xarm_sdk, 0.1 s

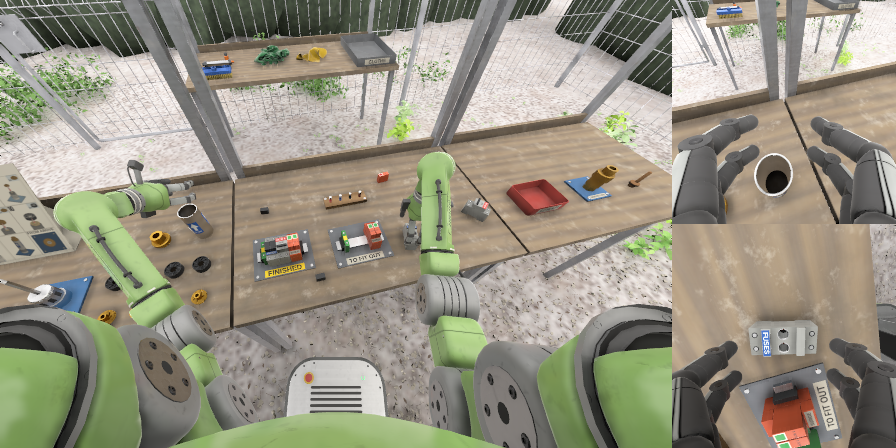R 540 -246 76, -1 -1 -100, -100 5 1, 96, tips 18 -56 147, 18 56 147, -18 56 147, -18 -56 147. L 588 467 213, 82 -6 -57, -8 -100 -1, 54, tips 18 35 147, 18 -35 146, -18 -35 146, -18 35 147. Base. Head 0 54. Camera 106 1 707, 58 0 -81, 0 -100 0
right.set_servo_cartesian([540.5, -246.5, 76.2, 179.7, -0.4, -92.8])
right.set_gripper_position(649)
right.move_thumb(18.4, -56.3, 146.7)
right.move_index(18.4, 56.0, 147.0)
right.move_middle(-18.4, 56.0, 146.8)
right.move_ring(-18.4, -56.5, 146.9)
left.set_servo_cartesian([587.7, 466.6, 212.6, -178.9, -55.0, -5.8])
left.set_gripper_position(366)
left.move_thumb(18.1, 35.3, 146.7)
left.move_index(18.4, -35.0, 146.4)
left.move_middle(-18.4, -35.3, 146.5)
left.move_ring(-18.4, 34.8, 146.8)
base.move(0.0, 0.0, 0.0)
head.move(0.0, 54.4)

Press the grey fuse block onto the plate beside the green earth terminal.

right.set_servo_cartesian([540.3, -245.9, 76.6, 179.8, -0.4, -93.0])
right.set_gripper_position(651)
right.move_thumb(18.4, -56.5, 146.7)
right.move_index(18.4, 56.3, 147.0)
right.move_middle(-18.4, 56.3, 146.8)
right.move_ring(-18.4, -56.8, 146.8)
left.set_servo_cartesian([587.3, 466.7, 212.6, -179.0, -54.9, -5.7])
left.set_gripper_position(365)
left.move_thumb(18.1, 35.7, 146.9)
left.move_index(18.4, -34.7, 146.4)
left.move_middle(-18.4, -34.8, 146.4)
left.move_ring(-18.4, 35.5, 146.9)
